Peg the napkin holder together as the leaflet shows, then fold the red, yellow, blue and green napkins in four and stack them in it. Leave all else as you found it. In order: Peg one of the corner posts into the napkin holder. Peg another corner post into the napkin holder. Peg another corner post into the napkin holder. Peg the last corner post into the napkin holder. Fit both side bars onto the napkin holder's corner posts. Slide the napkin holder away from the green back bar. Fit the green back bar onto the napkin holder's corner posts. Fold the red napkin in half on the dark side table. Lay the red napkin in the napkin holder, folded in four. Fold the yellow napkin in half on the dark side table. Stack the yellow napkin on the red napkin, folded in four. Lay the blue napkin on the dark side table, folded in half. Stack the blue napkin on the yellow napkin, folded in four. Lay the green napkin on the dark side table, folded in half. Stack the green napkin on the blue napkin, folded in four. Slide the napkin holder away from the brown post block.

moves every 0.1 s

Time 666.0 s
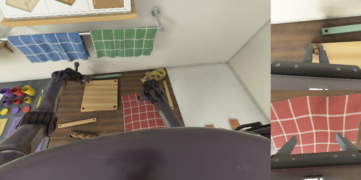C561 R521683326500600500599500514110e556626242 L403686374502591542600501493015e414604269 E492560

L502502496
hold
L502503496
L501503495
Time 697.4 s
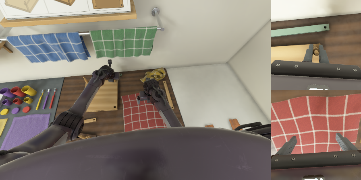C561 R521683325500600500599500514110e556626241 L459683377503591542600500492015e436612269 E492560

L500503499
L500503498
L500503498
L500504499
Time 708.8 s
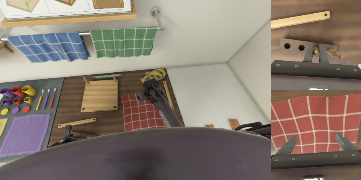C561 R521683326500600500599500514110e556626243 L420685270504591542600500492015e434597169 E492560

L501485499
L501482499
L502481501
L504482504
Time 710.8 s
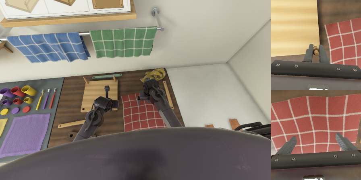C561 R521683326500600500599500514110e555626242 L463678321503591542600500492015e429623213 E492560

L501511499
L500506498
L500503499
hold
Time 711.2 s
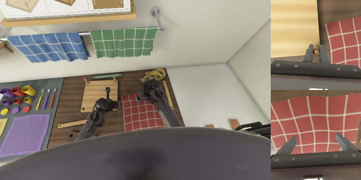C561 R521683326500600500599500514110e556626242 L463682321504591542600500492015e430623214 E492560

hold
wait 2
L499500498
L499502498
L500503499
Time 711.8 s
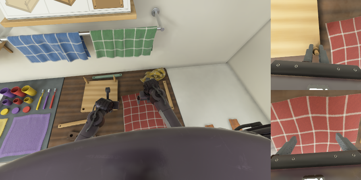C561 R521683326500600500599500514110e555626242 L463682321504591542600500492015e430623214 E492560

L501503499
L501502499
L500503500
L500503500
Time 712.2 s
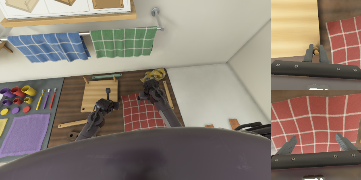C561 R521683326500600500599500514110e555626242 L463683321504591542600500492015e430623214 E492560

L500503499
L500504499
L500505499
L500504499
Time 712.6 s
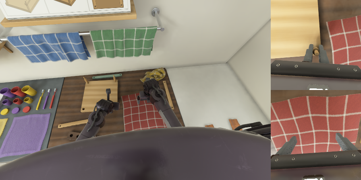C561 R521683326500600500599500514110e555626242 L463686321504591542600500492015e430623214 E492560

L500503499
L500505499
L500507499
L500500500
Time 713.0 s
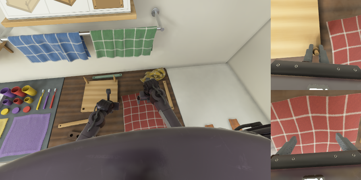C561 R521683326500600500599500514110e555626243 L463686322504590542600500492015e430623215 E492560

hold
hold
hold
hold
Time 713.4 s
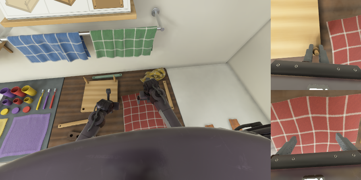C561 R521683326500600500599500514110e555626242 L463686322504591542600500492015e430623214 E492560

hold
L500500499501500500517
hold
L500500499500500500500
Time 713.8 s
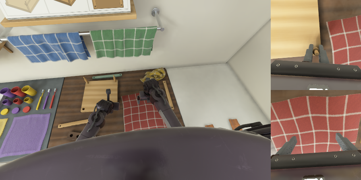C561 R521683326500600500599500514110e555626242 L463686321504590543600500492015e429623214 E492560

hold
hold
hold
hold
hold
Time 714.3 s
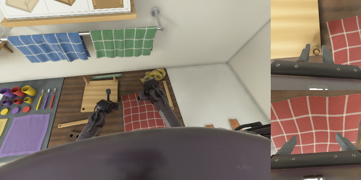C561 R521683326500600500599500514110e555626242 L463686321504591542600500492032e430623214 E492560

L500492496
L500484492
L499475488
L499469484
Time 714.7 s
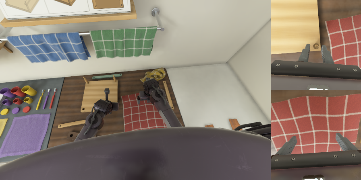C561 R521683326500600500599500514110e555626242 L463678318504590542600500492032e428622211 E492560

L497468482
L495472480
L490483477
L485493475
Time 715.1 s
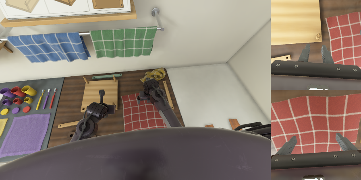C561 R521683326500600500599500514110e555626242 L460668310504590542600500492032e425619202 E492560

L483498474500500501500
L482499473
L482500473
L483500473
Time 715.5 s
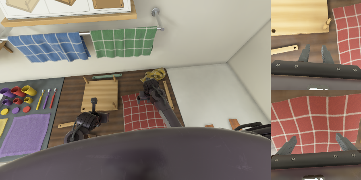C561 R521683326500600500599500514110e556626242 L451668297503591542600500492032e425612189 E492560

L483499474
L483499474
L482500474
L482500474
